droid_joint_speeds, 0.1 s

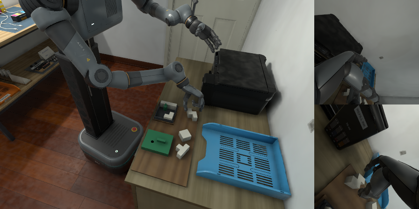R joints 33 6 -63 67 -18 -65 50, 593 40 65, 23 -37 -90, 93 36 9, 36, tips 17 10 123, 27 82 125, 6 44 75, -13 41 66. L joints -12 56 -11 133 31 -27 127, 544 199 355, 45 -89 -10, -80 -45 41, 96, tips 17 13 122, 29 -106 123, 6 -107 125, -18 -107 121. Torso joints 734. Base. Camera 711 -608 718, -32 63 -71, 87 48 4

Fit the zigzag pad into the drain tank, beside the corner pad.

[0.00, -0.08, -0.06, -0.29, -0.07, 0.19, 0.14, 0.62, 0.000, 0.000, 0.000, 0.000, 0.000, 0.000, 0.000, 0.000, 0.000, 0.000, 0.000, 0.000, 0.01, 0.00, 0.00, -0.01, 0.00, 0.00, 0.00, 0.00, 0.000, 0.000, 0.000, 0.000, 0.000, 0.000, 0.000, 0.000, 0.000, 0.000, 0.000, 0.000, 0.000, 0.000, 0.000, 0.00]
